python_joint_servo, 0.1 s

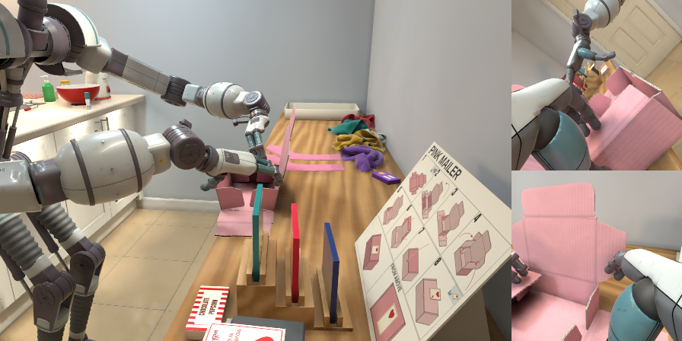R joints 59 48 -46 103 69 -42 33, 736 -116 103, -5 61 -79, 97 23 11, 119, tips 21 -39 135, 30 154 137, 5 154 139. L joints 70 49 -55 90 114 -49 -83, 753 159 86, 32 -35 -88, 4 93 -36, 58, tips 22 -19 153, 30 -97 154, 6 -97 155. Torso joints 478. Base. Camera 935 -1097 476, -15 94 -32, 99 16 -1
right.servo_j([1.037, 0.838, -0.797, 1.798, 1.209, -0.727, 0.571])
right.gripper.move(0.119)
right.move_thumb(0.021, -0.039, 0.135)
right.move_index(0.030, 0.154, 0.137)
right.move_middle(0.005, 0.154, 0.139)
left.servo_j([1.219, 0.860, -0.965, 1.567, 1.992, -0.863, -1.452])
left.gripper.move(0.058)
left.move_thumb(0.022, -0.019, 0.153)
left.move_index(0.030, -0.097, 0.154)
left.move_middle(0.006, -0.097, 0.155)
torso.move(0.478)
base.move(0.000, 0.000, 0.000)

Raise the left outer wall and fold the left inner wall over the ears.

right.servo_j([1.025, 0.821, -0.805, 1.788, 1.188, -0.713, 0.571])
right.move_thumb(0.022, -0.028, 0.143)
right.move_index(0.030, 0.143, 0.146)
right.move_middle(0.005, 0.143, 0.147)
left.servo_j([1.220, 0.861, -0.967, 1.567, 1.988, -0.862, -1.450])
left.gripper.move(0.057)
left.move_index(0.030, -0.095, 0.155)
